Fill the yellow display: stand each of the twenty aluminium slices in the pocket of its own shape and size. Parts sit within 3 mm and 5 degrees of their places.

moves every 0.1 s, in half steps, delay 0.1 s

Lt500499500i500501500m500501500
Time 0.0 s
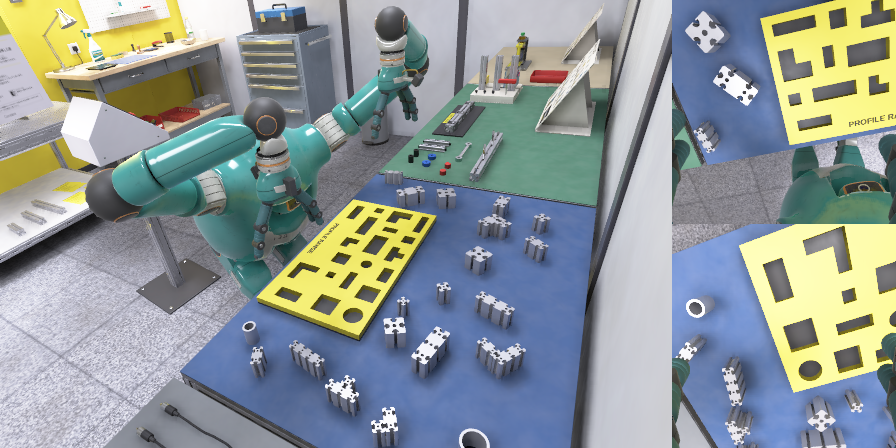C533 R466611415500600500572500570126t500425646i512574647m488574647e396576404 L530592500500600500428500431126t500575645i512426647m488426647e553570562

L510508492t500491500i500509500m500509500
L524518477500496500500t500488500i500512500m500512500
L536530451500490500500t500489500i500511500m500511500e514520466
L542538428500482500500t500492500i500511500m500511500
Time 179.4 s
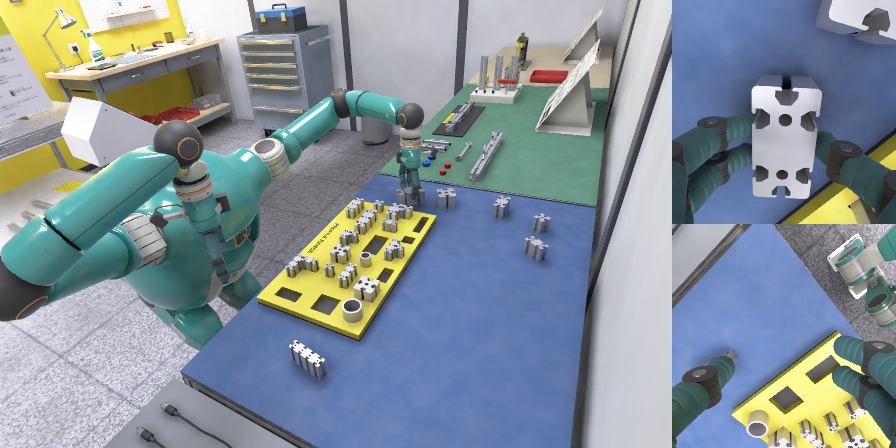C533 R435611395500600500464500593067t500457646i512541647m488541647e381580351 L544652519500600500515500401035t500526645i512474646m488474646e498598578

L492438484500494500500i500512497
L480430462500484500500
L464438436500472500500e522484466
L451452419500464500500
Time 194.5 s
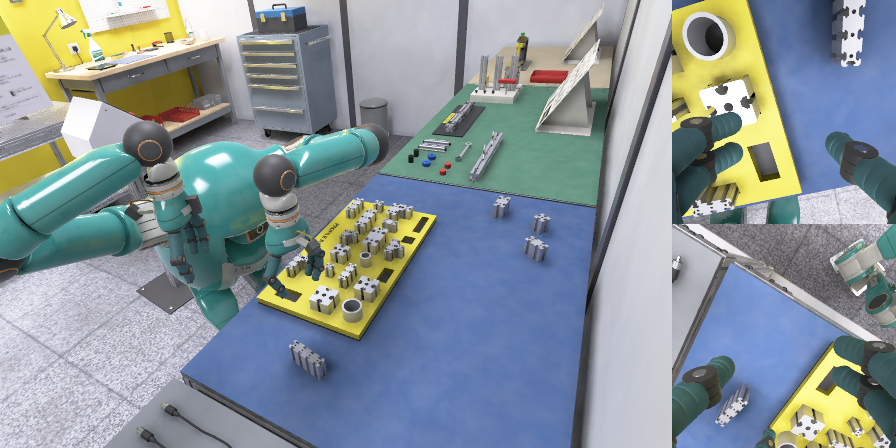C533 R420611400500600500499500600067t500457646i512541647m488541647e354581377 L466631399500600500421500438057t500537645i512464646m488464646e512588455

B509533431
B508530436
B507527444
B506523453
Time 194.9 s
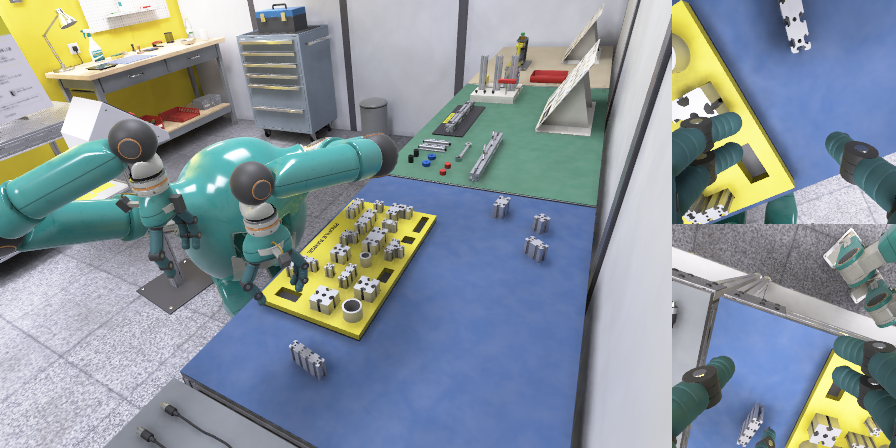C533 R413611404500600500517500599067t500457646i512541647m488541647e345581391 L458631395500600500412500453057t500537645i512464646m488464646e514588444

B504518464
B503512475
B501506487
hold
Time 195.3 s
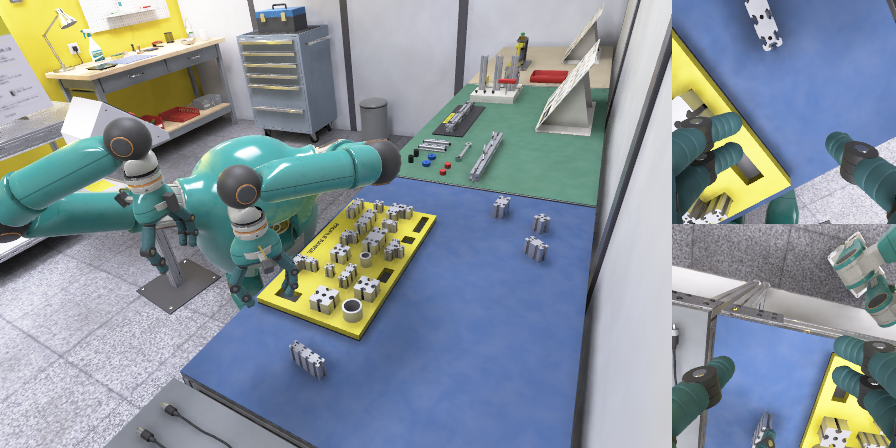C533 R410611407500600500527500596067t500457646i512541647m488541647e340581403 L454631393500600500407500462057t500537645i512464646m488464646e514588435

hold
hold
hold
L517502481500494500500t500495500i500505500m500505500
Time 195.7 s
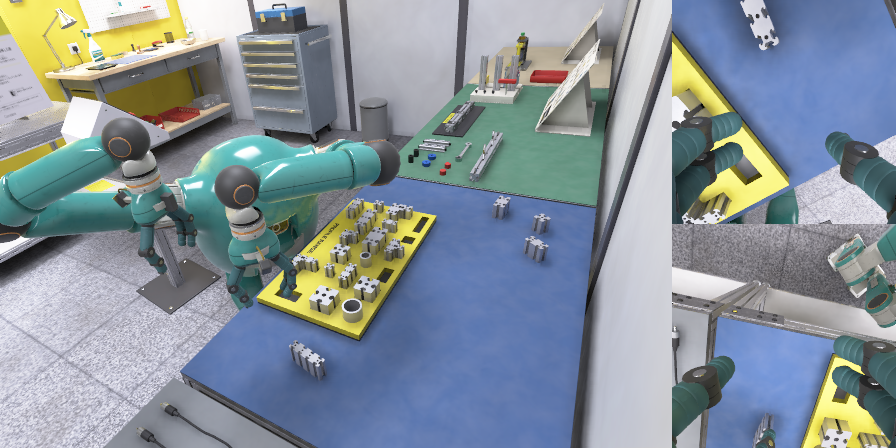C533 R410611407500600500527500596067t500457646i512541647m488541647e340581403 L453631393500600500407500462057t500537645i512464646m488464646e514588435

L536502461500486500500t500488500i500512500m500512500
L555506441500468500500t500488500i500512500m500512500
L564512429500452500500t500498500i500501500m500501500
L561534434498448500500t500493498i500505499m500505499
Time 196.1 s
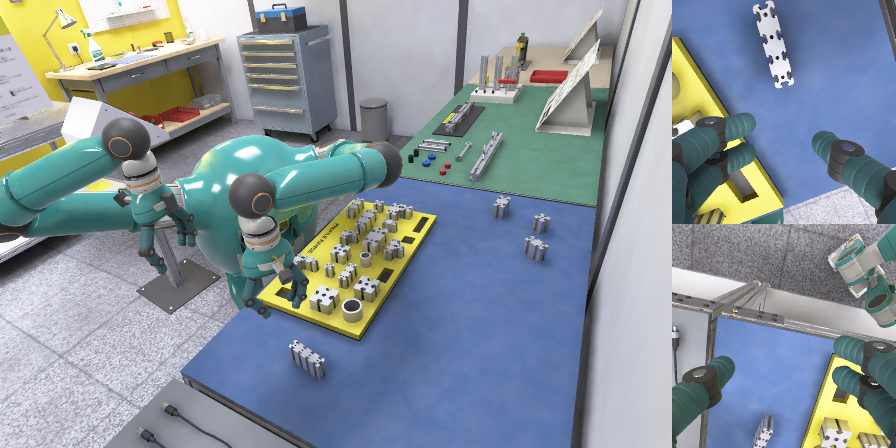C533 R410611407500600500527500596067t500457646i512541647m488541647e340581403 L464632382499600501418500442036t500527646i512474647m488474647e515590434

L547556447499456498500t500498500i500501500m500501500
L525560471498474500500t500492498i500506499m500506499
L509548490498490500500t500489497i500509498m500509498
L502524499t500499500i500501500m500501500
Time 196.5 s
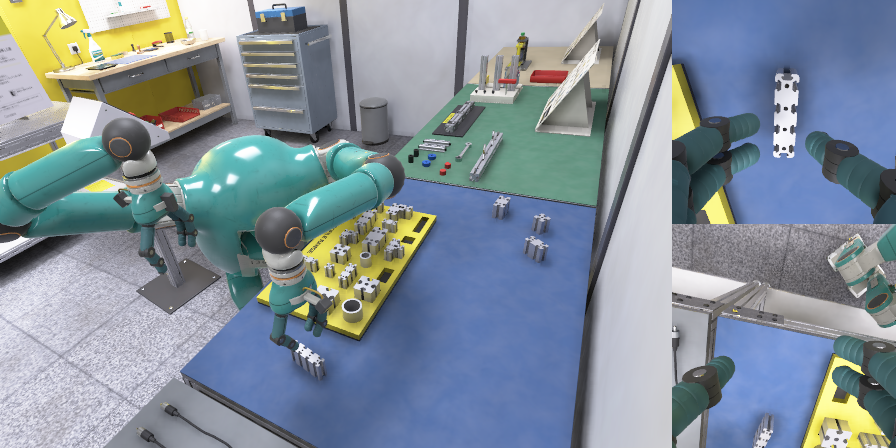C533 R410611407500600500527500596067t500457646i512541647m488541647e340581403 L471644374500600500433500426024t500519644i512479645m488479645e516596433

L500508500t500496500i500503500m500503500
Lt500506502i500497501m500497501
Li500498501m500498501
L500504502
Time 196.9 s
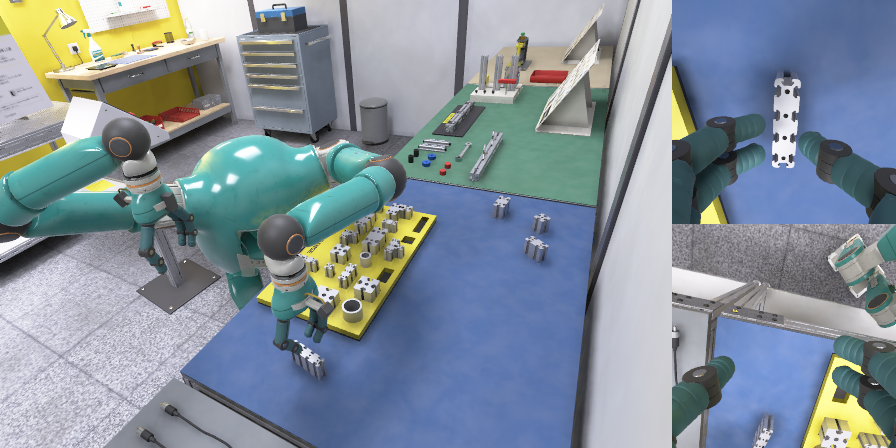C533 R410611407500600500527500596067t500457646i512541647m488541647e340581403 L471645374500600500433500426026t500521645i512479646m488479646e517596433

L498520501
L498538500
L498542500
L498536500
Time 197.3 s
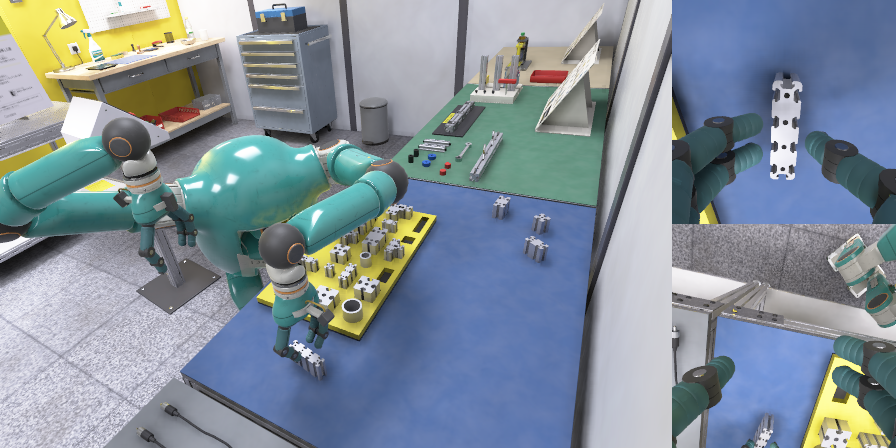C533 R410611407500600500527500596067t500457646i512541647m488541647e340581403 L470650374500600500433500426028t500523645i512478646m488478646e517598433

L500520500
hold
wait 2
Lt500493500i500508500m500508500
Lt500499500i500501500m500501500
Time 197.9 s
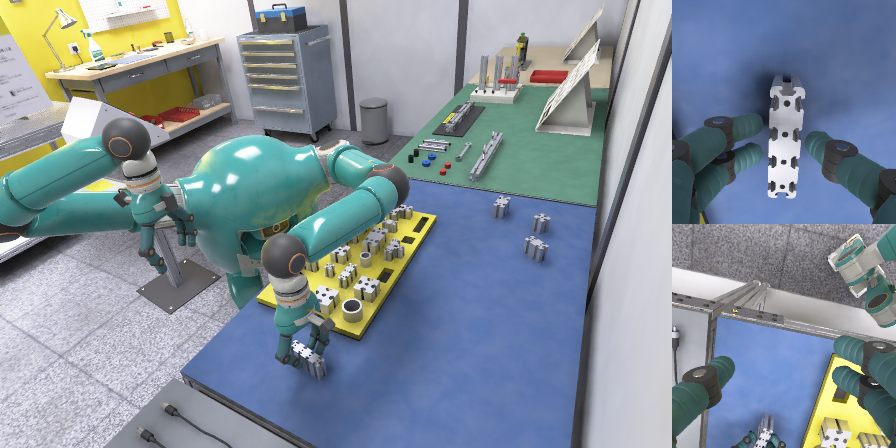C533 R410611407500600500527500596067t500457646i512541647m488541647e340581403 L470654374500600500433500426028t500523645i512478646m488478646e518601432

Lt500494498i500505498m500505498
Lt500496500i500505500m500505500
Lt500497501i500504501m500504501
Lt500502501i500499501m500499501
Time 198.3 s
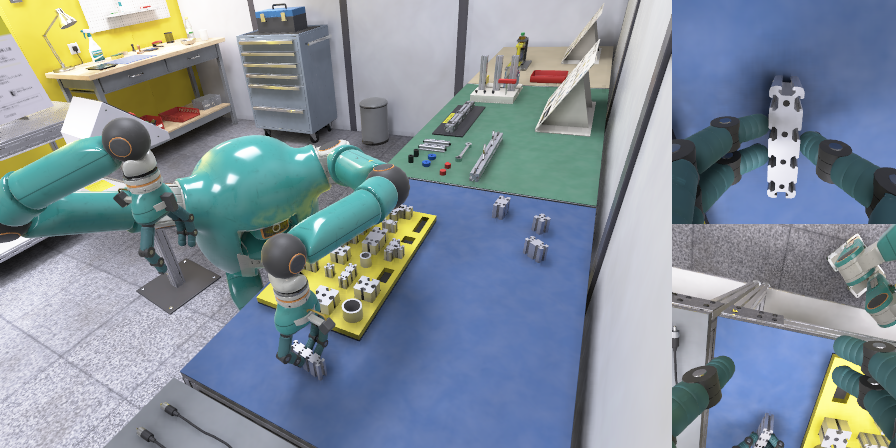C533 R410611407500600500527500596067t500457646i512541647m488541647e340581403 L470654374500600500433500426018t500518645i512483646m488483646e518601432

Lt500496498i500502498m500502498
Lt500489495i500507496m500507496
Lt500486494i500510496m500510496
Lt500488495i500509497m500509497
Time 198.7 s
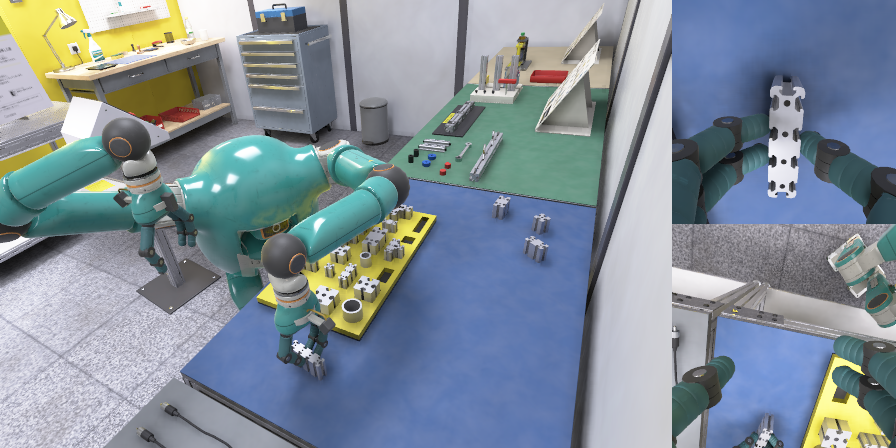C533 R410611407500600500527500596067t500457646i512541647m488541647e340581403 L470654374500600500433500426016t500517645i512484646m488484646e518601432

L500492500t500488495i500510497m500510497
L500476500
L503454505500502500500
L510438517500506500500
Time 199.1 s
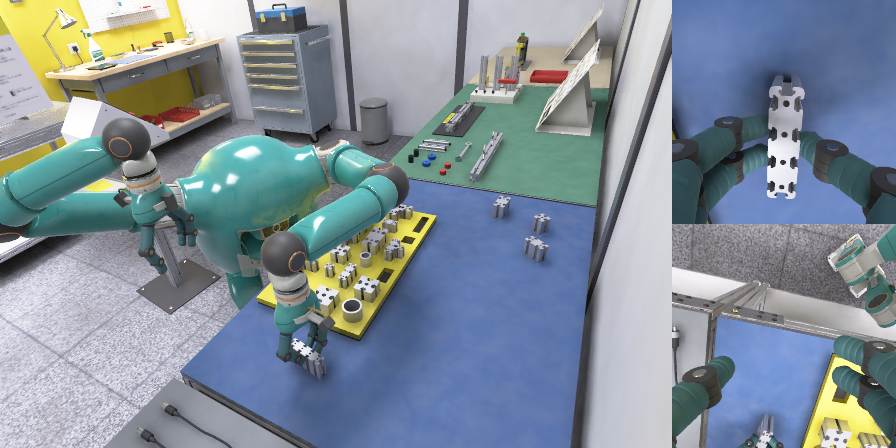C533 R410611407500600500527500596067t500457646i512541647m488541647e340581403 L470650374500600500432500426015t500516644i512484646m488484646e518598433

L530440540500514500500
L551454572502526500500
L565470591502534500500e593480557
L569482600502536500500
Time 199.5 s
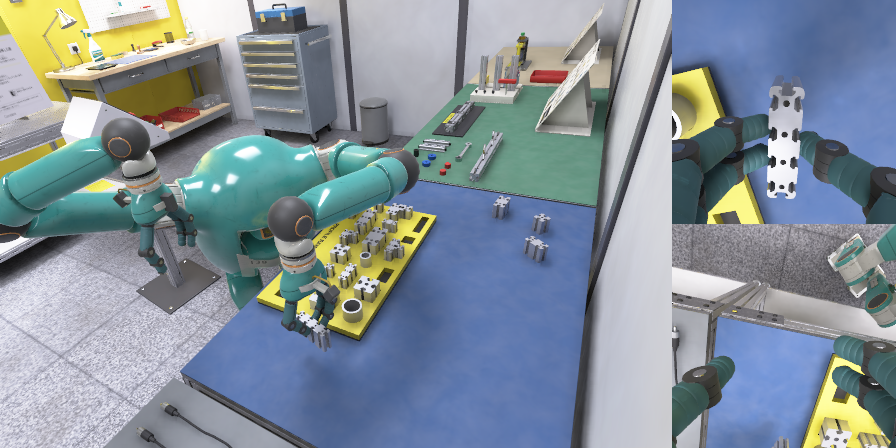C533 R410611407500600500527500596067t500457646i512541647m488541647e340581403 L476640383500600500425500434015t500516644i512484646m488484646e527594438

L571486601502536500500
L571490601502538500500
L571492601502538500500
L571494601502538499500
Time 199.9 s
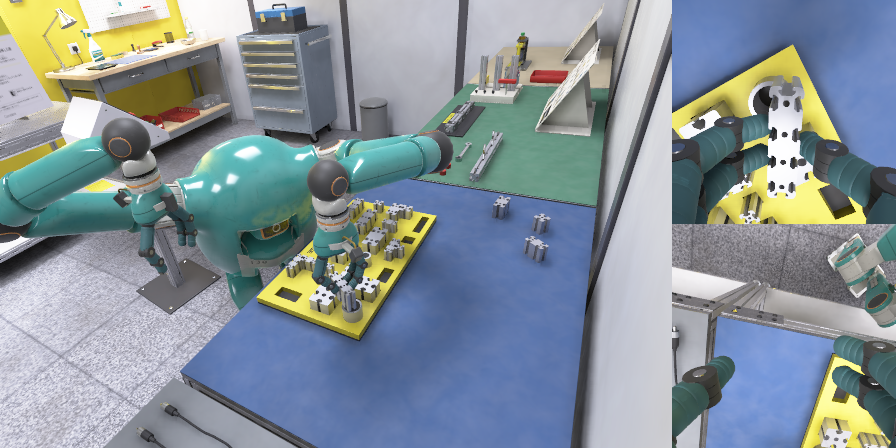C533 R410611407500600500527500596067t500457646i512541647m488541647e340581403 L493636407500600499408499460015t500516644i512484646m488484646e551593459

L569494598504538499500e564502595
L569496598504538501500e561502609
L571498601502538500500e553506617
L571500601502538500500e544508626
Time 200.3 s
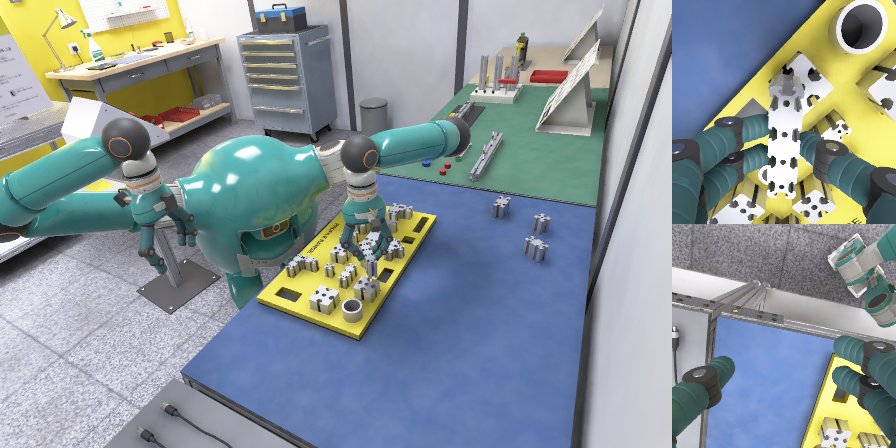C533 R410611407500600500527500596067t500457646i512541647m488541647e340581403 L507635426500600499401500484015t500516644i512484646m488484646e561593475

L569500600502536500500e532508633
L571502601502536500500e518504644
L571504599502538500500
L569506598502538500500
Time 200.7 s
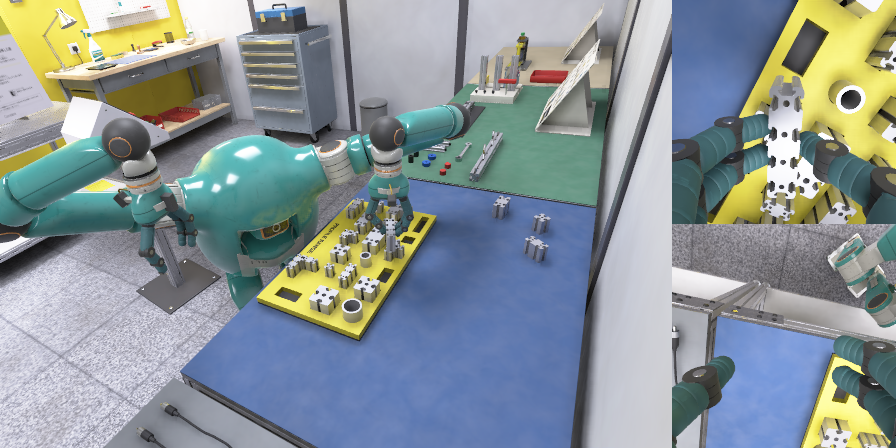C533 R410611407500600500527500596067t500457646i512541647m488541647e340581403 L522635448500600499401500512015t500516644i512484646m488484646e568595505

L569510598502538500500
L569514598500536500500
L563520589500534500500e445514629
L552528574500528498500e450520599
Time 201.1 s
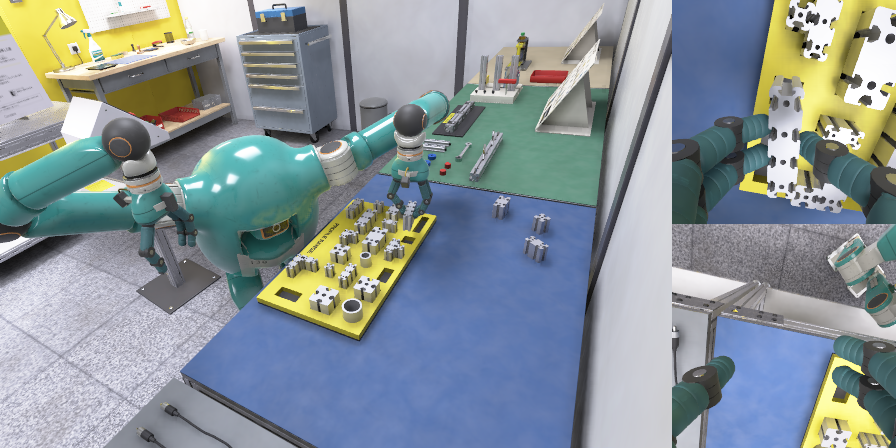C533 R410611407500600500527500596067t500457646i512541647m488541647e340581403 L539638472500600499409500541015t500516644i512484646m488484646e558597546

L534532549502520499500
L515532522
L503524505t500487495i500509497m500509497
L500510500500500500500
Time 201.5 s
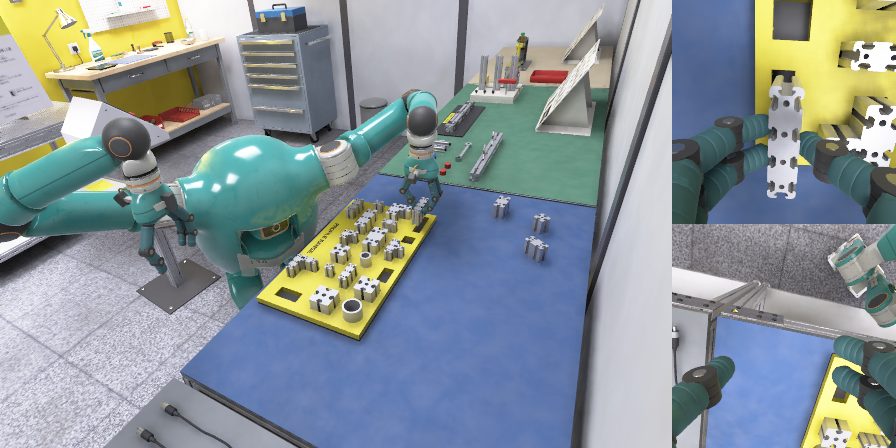C533 R410611407500600500527500596067t500457646i512541647m488541647e340581403 L545644481500600500414500552015t500516644i512484646m488484646e553599555

hold
hold
L500502498
L500506498499500498500
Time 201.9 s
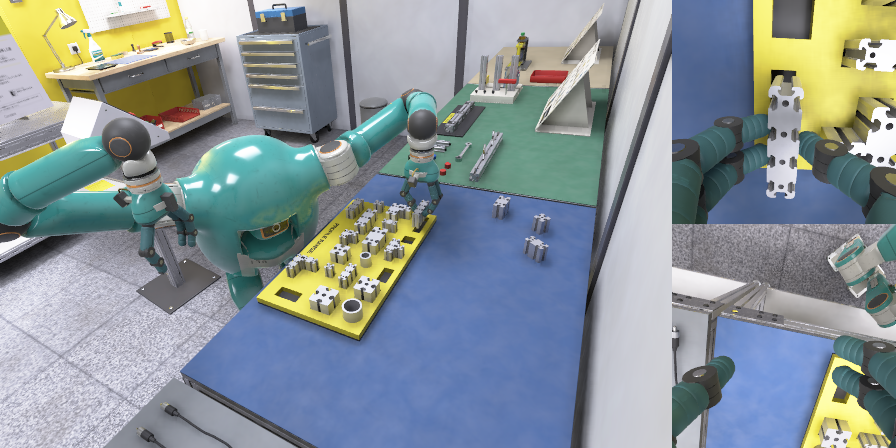C533 R410611407500600500527500596067t500457646i512541647m488541647e340581403 L545646481500600500414500552015t500516644i512484646m488484646e552598555

L500510498497500497500
L500510498497500497500
L500510498
L500512500
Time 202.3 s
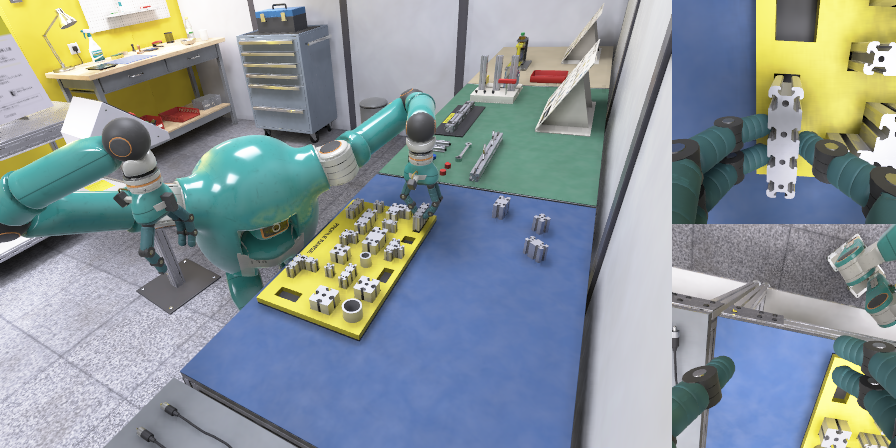C533 R410611407500600500527500596067t500457646i512541647m488541647e340581403 L545648480502600498415502552015t500516644i512484646m488484646e552599556

L500512500
L500510500
L500510500
L500512500
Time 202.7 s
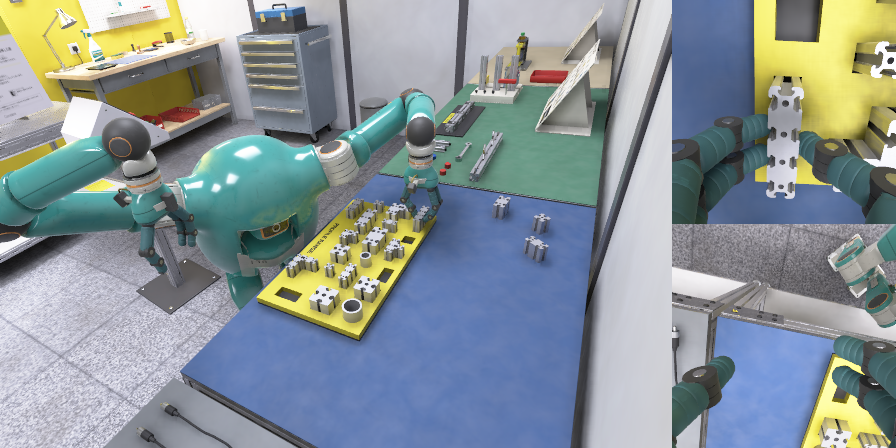C533 R410611407500600500527500596067t500457646i512541647m488541647e340581403 L545650480502600498415502552015t500516644i512484646m488484646e552598556

L500512500
L500508500
hold
L500502500
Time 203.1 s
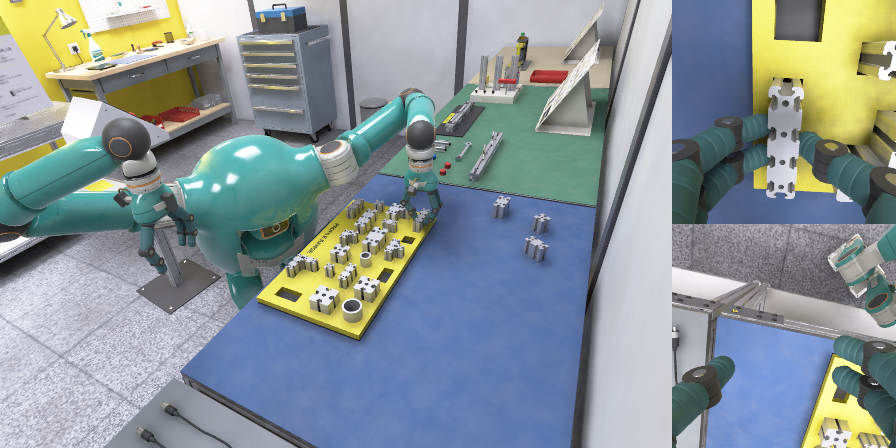C533 R410611407500600500527500596067t500457646i512541647m488541647e340581403 L545652480502600498415503552015t500516644i512484646m488484646e551598556

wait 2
Lt500491496i500506498m500506498
L500500500t500498500i500501500m500501500
Lt500501500i500499500m500499500
L500496500t500502500i500498500m500498500
L500486500t500503500i500497500m500497500
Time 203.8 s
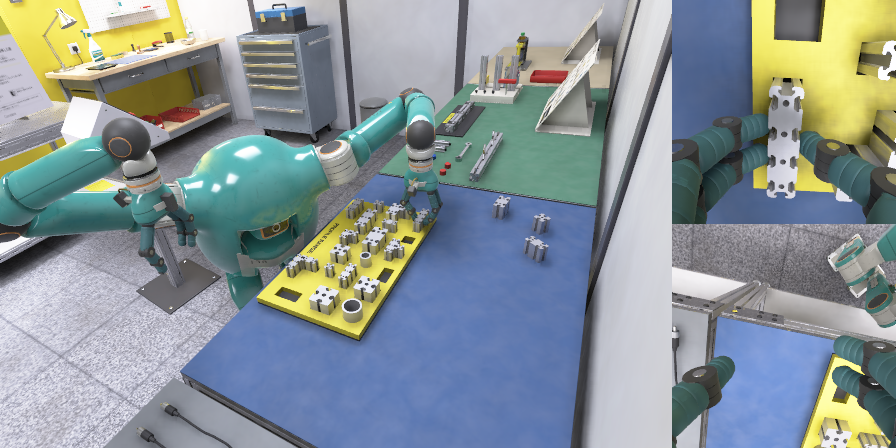C533 R410611407500600500527500596067t500457646i512541647m488541647e340581403 L545652480502600498415503552019t500518645i512482646m488482646e551598556

L502470500t500505500i500494500m500494500
L507446497500498500500t500509500i500492500m500491500e508504492
L519428496500492500500i500493500e514506483
L554428488500480500500
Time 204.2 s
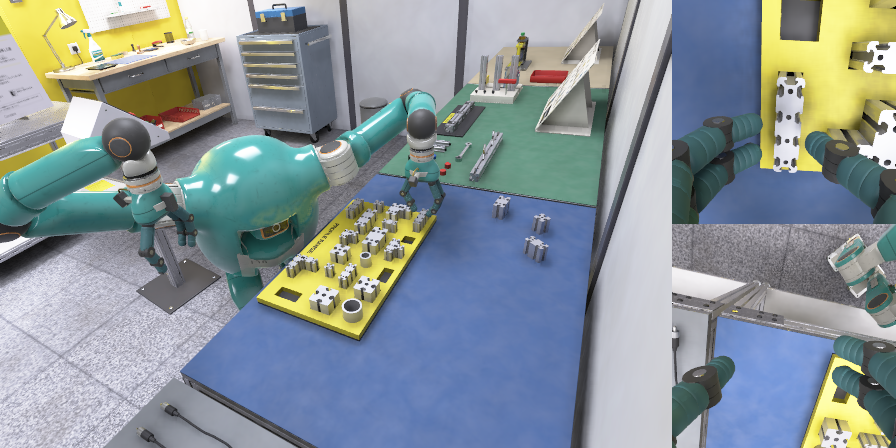C533 R410611407500600500527500596067t500457646i512541647m488541647e340581403 L547641480502600498413503550034t500526645i512475646m488475646e553599554

L590438482500470500500t500502501
L614456479502464500500i500499500
L622472479502460500500
L624486478502458500500
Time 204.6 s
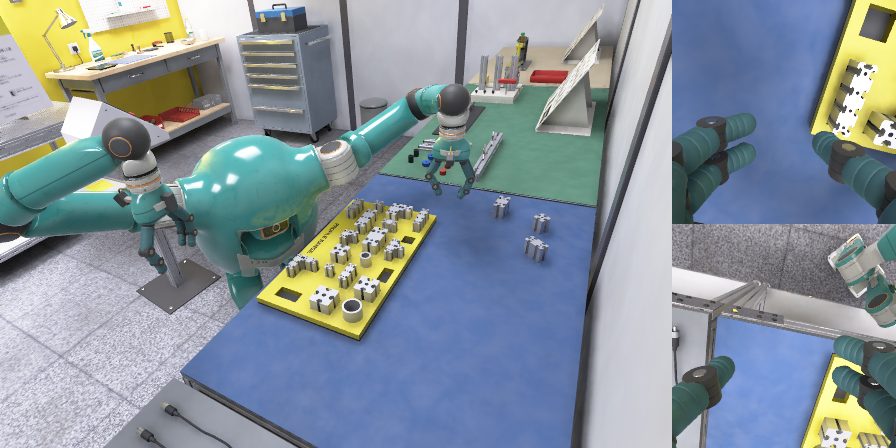C533 R410611407500600500527500596067t500457646i512541647m488541647e340581403 L569630476501600499403501526038t500528646i512473646m488473646e557596547

L625494476500458500500
L627500476500458498500
L626506478503458497500
L624516478503458497500
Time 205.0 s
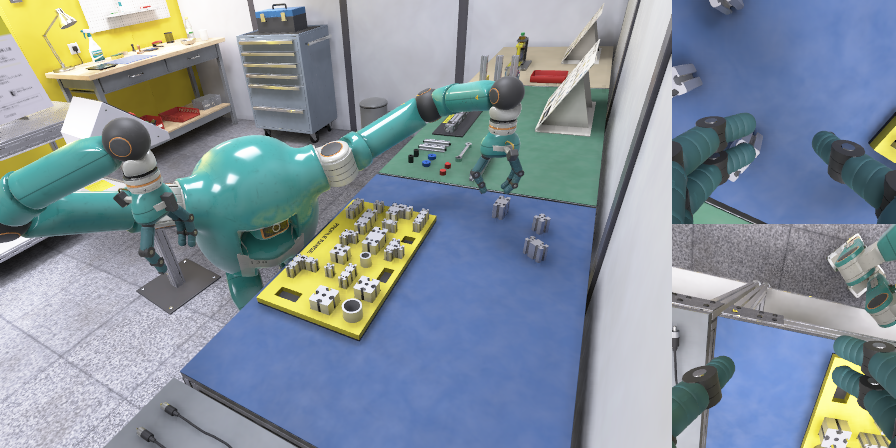C533 R410611407500600500527500596067t500457646i512541647m488541647e340581403 L596630471499600499400499495038t500528646i512473646m488473646e563595535

L622528477500460498500
L605544482500466498500
L584556485501472496500
L549556491501482496500
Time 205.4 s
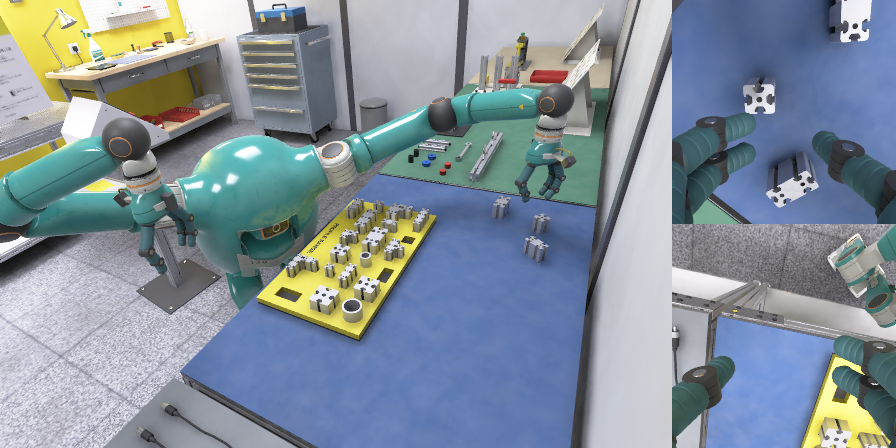C533 R410611407500600500527500596067t500457646i512541647m488541647e340581403 L618638467499600500405498469038t500528646i512473646m488473646e568598519

L519546498
L504526501
hold
hold
